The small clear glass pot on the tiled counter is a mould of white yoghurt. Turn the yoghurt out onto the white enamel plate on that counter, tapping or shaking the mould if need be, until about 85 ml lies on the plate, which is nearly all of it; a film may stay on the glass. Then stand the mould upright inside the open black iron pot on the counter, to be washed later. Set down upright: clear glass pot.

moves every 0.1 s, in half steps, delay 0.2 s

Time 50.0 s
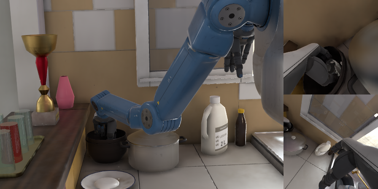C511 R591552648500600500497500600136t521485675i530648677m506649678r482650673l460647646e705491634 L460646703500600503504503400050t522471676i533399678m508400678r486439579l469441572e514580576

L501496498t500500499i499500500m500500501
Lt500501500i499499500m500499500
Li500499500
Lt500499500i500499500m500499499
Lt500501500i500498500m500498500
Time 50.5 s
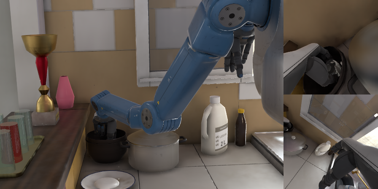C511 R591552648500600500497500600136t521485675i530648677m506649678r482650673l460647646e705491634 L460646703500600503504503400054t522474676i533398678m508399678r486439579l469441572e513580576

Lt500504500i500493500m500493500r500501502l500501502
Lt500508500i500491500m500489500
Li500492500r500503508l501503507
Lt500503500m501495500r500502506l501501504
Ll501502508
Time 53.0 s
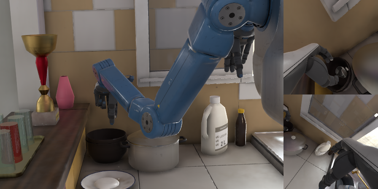C511 R591552648500600500497500600136t521485675i530648677m506649678r482650673l460647646e705491634 L464609695499600505504505400072t522480677i533387678m509387678r486443594l469444584e514584571

L509488485
L504494493
hold
hold
hold
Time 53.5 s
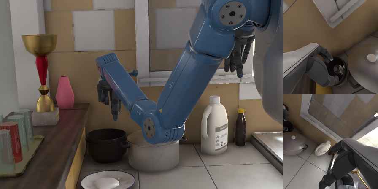C511 R591552648500600500497500600136t521485675i530648677m506649678r482650673l460647646e705491634 L468604688500600504504504400072t522480677i533387678m509387678r486443594l469444584e515586567

hold
hold
hold
hold
hold
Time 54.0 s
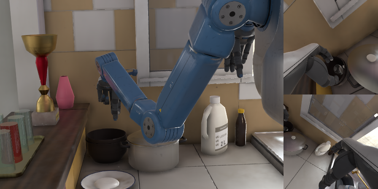C511 R591552648500600500497500600136t521485675i530648677m506649678r482650673l460647646e705491634 L468604688500600503504503400072t522480677i533387678m509387678r486443594l469444584e515586567

hold
hold
hold
hold
hold
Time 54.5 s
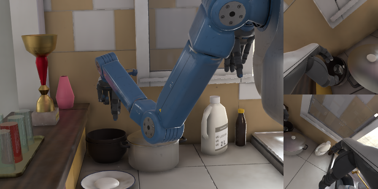C511 R591552648500600500497500600136t521485675i530648677m506649678r482650673l460647646e705491634 L468604688500600503504503400072t522480677i533387678m509387678r486443594l469444584e515586567

hold
hold
hold
hold
hold
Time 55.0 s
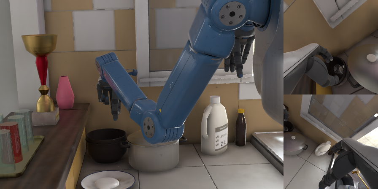C511 R591552648500600500497500600136t521485675i530648677m506649678r482650673l460647646e705491634 L468604688500600503504503400072t522480677i533387678m509387678r486443594l469444584e515586567

hold
hold
hold
hold
hold
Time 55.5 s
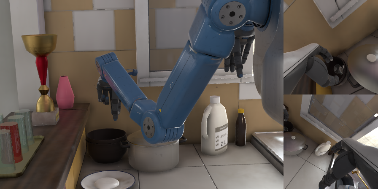C511 R591552648500600500497500600136t521485675i530648677m506649678r482650673l460647646e705491634 L468604688500600503504503400072t522480677i533387678m509387678r486443594l469444584e515586567

hold
hold
hold
hold
hold
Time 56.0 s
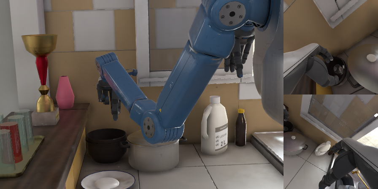C511 R591552648500600500497500600136t521485675i530648677m506649678r482650673l460647646e705491634 L468604688500600503504503400072t522480677i533387678m509387678r486443594l469444584e515586567

done
